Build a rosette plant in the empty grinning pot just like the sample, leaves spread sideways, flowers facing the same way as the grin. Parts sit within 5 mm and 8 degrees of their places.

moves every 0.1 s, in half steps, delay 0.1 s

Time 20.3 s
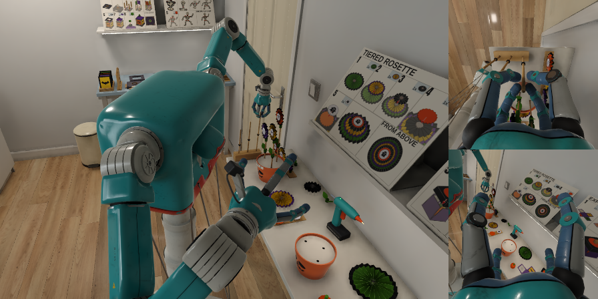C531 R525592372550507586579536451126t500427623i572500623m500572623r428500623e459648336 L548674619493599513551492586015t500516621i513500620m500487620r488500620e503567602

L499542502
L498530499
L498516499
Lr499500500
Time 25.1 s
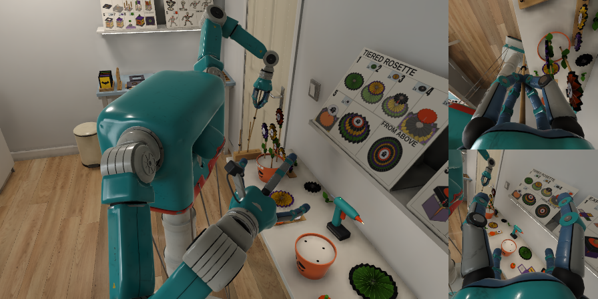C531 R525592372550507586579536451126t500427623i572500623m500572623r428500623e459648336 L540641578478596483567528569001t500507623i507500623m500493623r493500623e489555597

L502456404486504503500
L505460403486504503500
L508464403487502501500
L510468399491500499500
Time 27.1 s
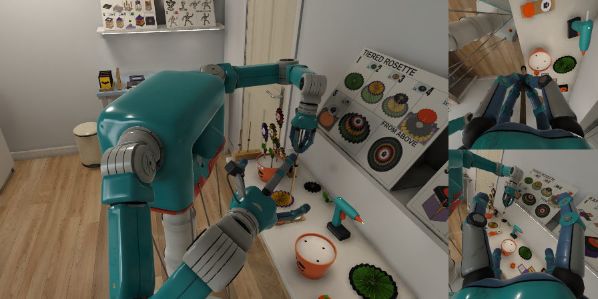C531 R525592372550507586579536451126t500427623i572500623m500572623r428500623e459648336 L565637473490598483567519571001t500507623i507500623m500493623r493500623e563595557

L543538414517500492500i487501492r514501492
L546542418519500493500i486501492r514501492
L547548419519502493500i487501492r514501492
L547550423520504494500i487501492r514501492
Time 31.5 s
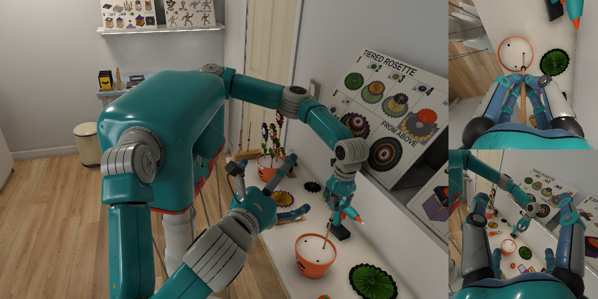C531 R525592372550507586579536451126t500427623i572500623m500572623r428500623e459648336 L588665438500600507572495570001t500507623i507500623m500493623r493500623e562604501

L499496502i487502493r514502492
Li487502493r514502492
L499498502i487502492r514502492
Li487502492r514502492
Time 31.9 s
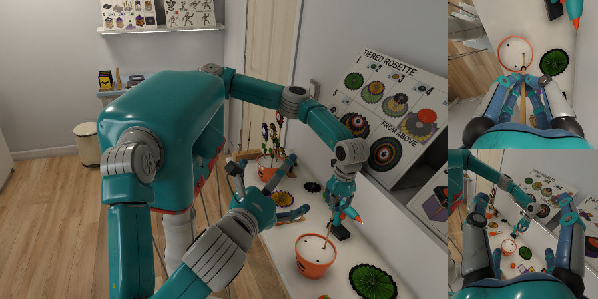C531 R525592372550507586579536451126t500427623i572500623m500572623r428500623e459648336 L589666438500600507572495570001t500507623i507500623m500493623r493500623e562604501

Li487502492r513502492
Li487502493r514502492
Li487502493r514502492
Li487502493r514502492
Li487502492r514502492
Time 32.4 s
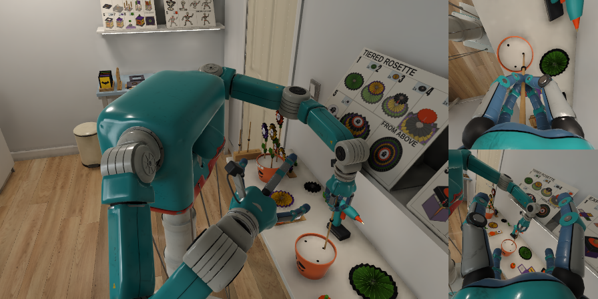C531 R525592372550507586579536451126t500427623i572500623m500572623r428500623e459648336 L589665438500600507572495570001t500507623i507500623m500493623r493500623e562604501

Li487502492r514502492
Li487502492r514502492
Li487502492r514502492
Li487502492r514502492
Li487502492r514502492
L497494501i487502492r514502492
L496492502i487502492r514502492
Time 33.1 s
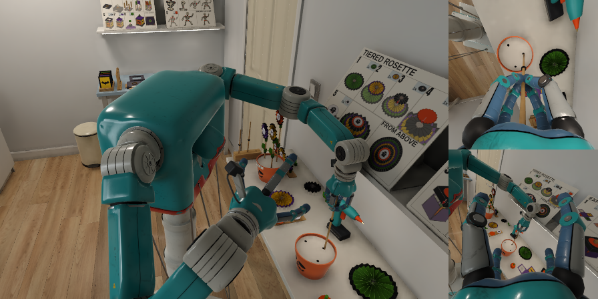C531 R525592372550507586579536451126t500427623i572500623m500572623r428500623e459648336 L589665438500600507572495570001t500507623i507500623m500493623r493500623e562604501

L497496505i487502493r514502492
L496500507i487502493r514502492
L495504504i487502493r514502492
L497506501i487502492r514502492
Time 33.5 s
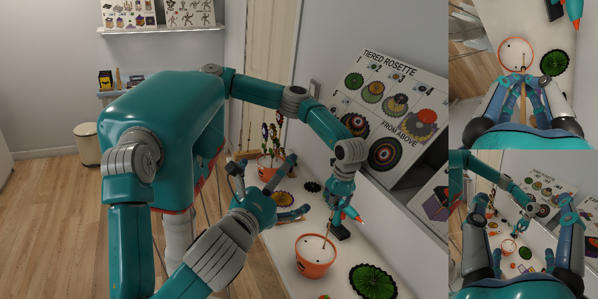C531 R525592372550507586579536451126t500427623i572500623m500572623r428500623e459648336 L588665439500600507572495569001t500507623i507500623m500493623r493500623e562604502

L497508501i487502492m500512493r514502492
L499508502i487502492r514502492
L499508502i487502492r514502492
L499506502i487502492r514502492
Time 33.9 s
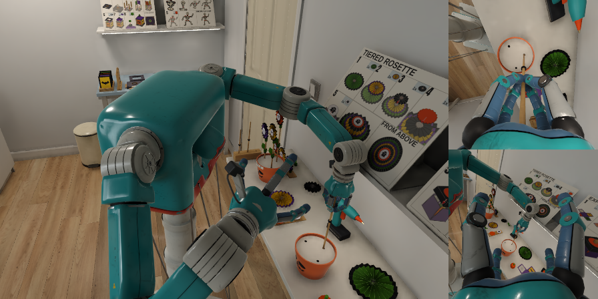C531 R525592372550507586579536451126t500427623i572500623m500572623r428500623e459648336 L588667439500600507572495570001t500507623i507500623m500493623r493500623e562605502

L497502501i487502492r514502492
Li487502492r514502492
L498498499i487502492r514502492
Li487502492r514502492
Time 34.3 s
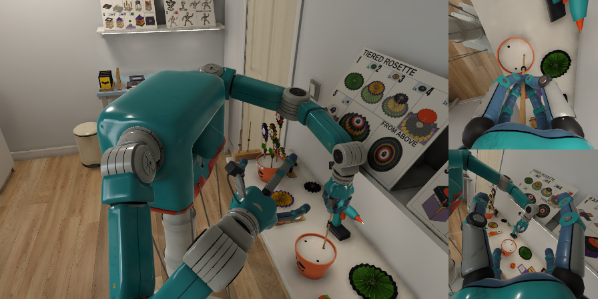C531 R525592372550507586579536451126t500427623i572500623m500572623r428500623e459648336 L588669439500600507572495570001t500507623i507500623m500493623r493500623e562606502

Li487502492r514502492
L499500502i487502492r514502492
L502506501499500502500i487502493r514502492
L502514501i487502493r514502492
L502518501499500502500i487502492r514502492
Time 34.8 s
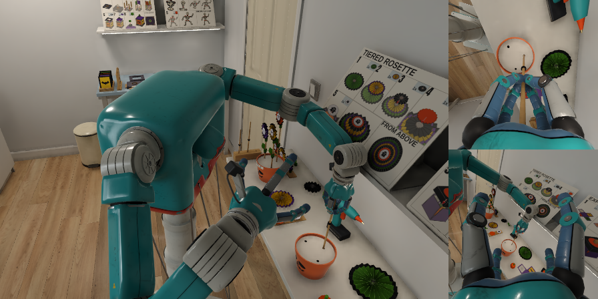C531 R525592372550507586579536451126t500427623i572500623m500572623r428500623e459648336 L588671439499600507572496570001t500507623i507500623m500493623r493500623e561607501

L500522500501500503500i487502492r514502492
L500524500500500504500i487502492r514502492
L499522502i487502492r514502492
L499518502i487502492r514502492
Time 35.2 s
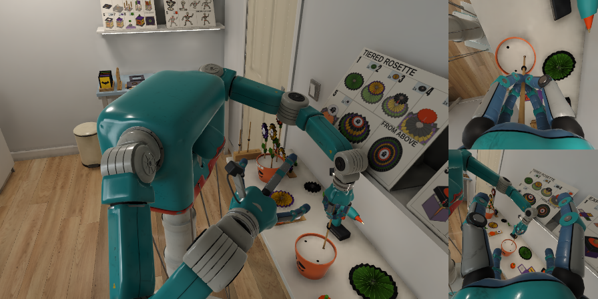C531 R525592372550507586579536451126t500427623i572500623m500572623r428500623e459648336 L589676439496600507572498569001t500507623i507500623m500493623r493500623e560610500

L500514500i487502492r514502492
L498510499i487502492r514502492
L497506501i487502492r514502492
Li487502492r514502492
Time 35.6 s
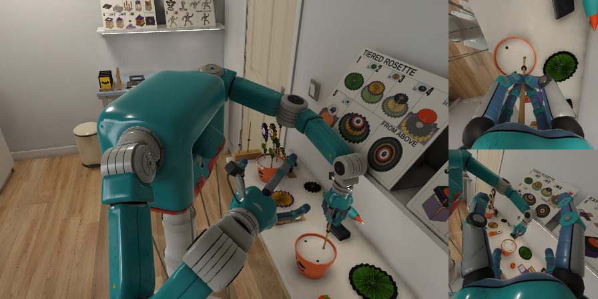C531 R525592372550507586579536451126t500427623i572500623m500572623r428500623e459648336 L589679439496600506572498569001t500507623i507500623m500493623r493500623e560611499

Li487502493r514502492
Li487502493r514502492
Li487502493r514502492
Lt500494497i491502495m500508496r509502495
Lt500499499i498500499m500502499r502500499
Lt500501500i501500500m500499500r499500500
Lt500502500i502500500m500498500r498500500
Lt500503500i503500500m500497500r497500500
Lt500505500i506500500m500494500r494500500
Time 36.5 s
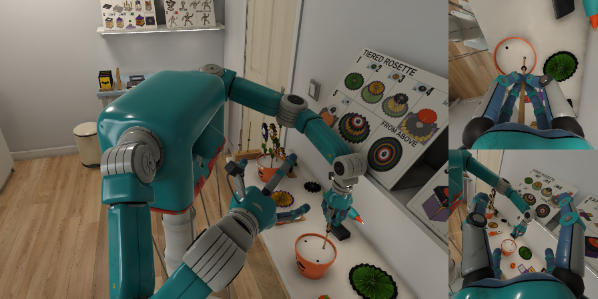C531 R525592372550507586579536451126t500427623i572500623m500572623r428500623e459648336 L589679439496600506572498570005t500509623i509500624m500491624r491500624e560611500

Lt500505500
Li504500500m500496500r496500500
hold
hold
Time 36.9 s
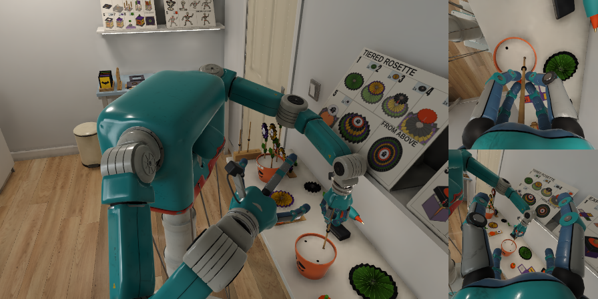C531 R525592372550507586579536451126t500427623i572500623m500572623r428500623e459648336 L589679439496600506572498570016t500515623i515500623m500485623r485500623e560612500

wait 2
L499476502t500506500i506500500m500494500r494500500
L499450502t500508500i508500500m500492500r492500500
L500426500
L496414500499500502500
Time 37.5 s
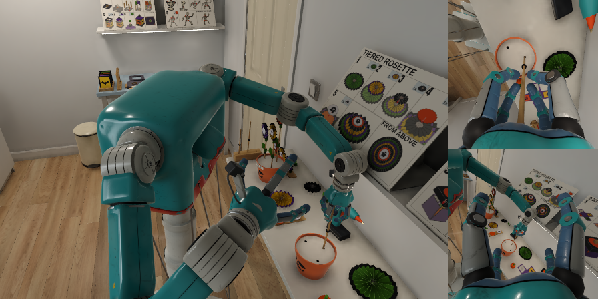C531 R525592372550507586579536451126t500427623i572500623m500572623r428500623e459648336 L589672439496600506572498569027t500521623i520500623m500480623r480500623e561607501

L491406506498498503500
L485410516495496504500
L470420540488492504500
L453434562483486508500
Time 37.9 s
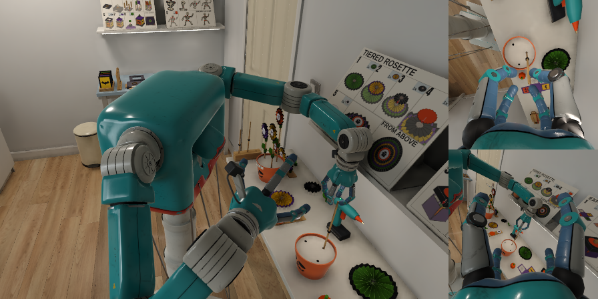C531 R525592372550507586579536451126t500427623i572500623m500572623r428500623e459648336 L586654441494600503570502571032t500522623i523500623m500477623r477500623e565598511

L445450581481486511500
L446462589481486511500
L446470591484488511500
L450476594486490510500
